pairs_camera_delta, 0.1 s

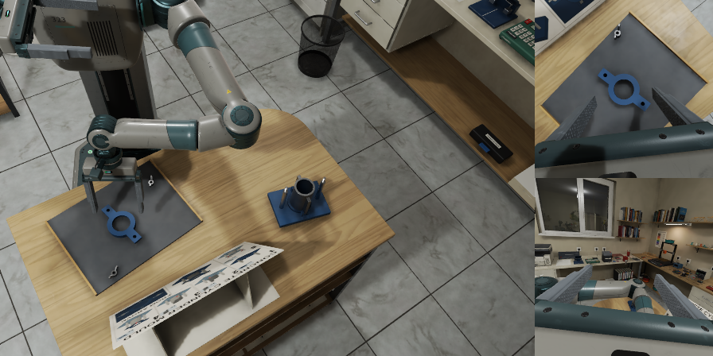R -380 -320 960, 98 1 19, 8 89 -46, 128. L -422 84 1275, -8 76 65, -99 -1 -11, 115. Base. Camera 2052, 10 -51 -85

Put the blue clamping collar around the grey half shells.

R: position x=+0 y=+0 z=+0 rotation rx=+0.0 ry=-0.1 rz=+0.1 | L: position x=+0 y=+12 z=+11 rotation rx=+0.0 ry=+0.5 rz=-0.3 grip=-13 | base forward=+0 left=+0 turn_left=+0.0
